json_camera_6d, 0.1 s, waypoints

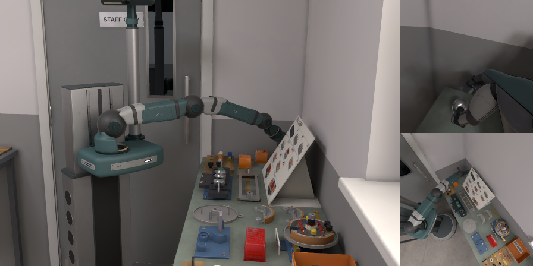R 422 93 2151, 10 73 68, 98 6 -20, 59, tips 15 9 125, 24 84 125, 7 84 126. Base. Camera 627, 1 -97 -23
{"arm": {"position": [0.422, 0.093, 2.151], "rotation": [0.186, -0.681, 0.708, 0.978, 0.058, -0.201], "gripper": 0.059, "thumb": [0.015, 0.009, 0.125], "index": [0.024, 0.084, 0.125], "middle": [0.007, 0.084, 0.126]}, "base": [0.000, 0.000, 0.000]}

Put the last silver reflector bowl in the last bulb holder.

{"arm": {"position": [0.423, 0.121, 2.157], "rotation": [0.184, -0.680, 0.709, 0.978, 0.057, -0.199], "gripper": 0.060, "thumb": [0.015, 0.009, 0.125], "index": [0.024, 0.084, 0.125], "middle": [0.007, 0.085, 0.126]}, "base": [0.000, 0.000, 0.000]}
